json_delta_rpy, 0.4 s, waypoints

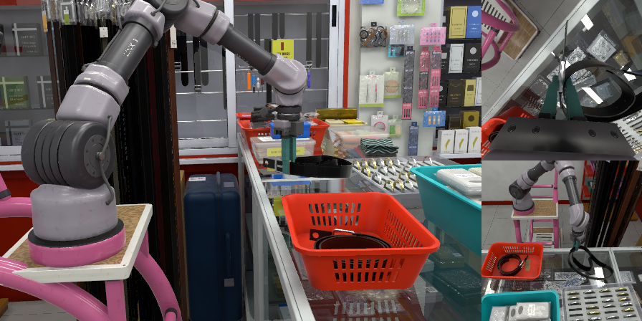R 696 295 102, 0 -1 -100, 76 64 -1, 13. Camera 496 -1013 419, 5 98 -22, 100 -6 -2

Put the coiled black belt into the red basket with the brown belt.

{"arm": {"position": {"x": -0.2, "y": -4.1, "z": 6.0}, "rotation": {"roll": 0.1, "pitch": 0.1, "yaw": 0.0}, "grip": 0.11}}
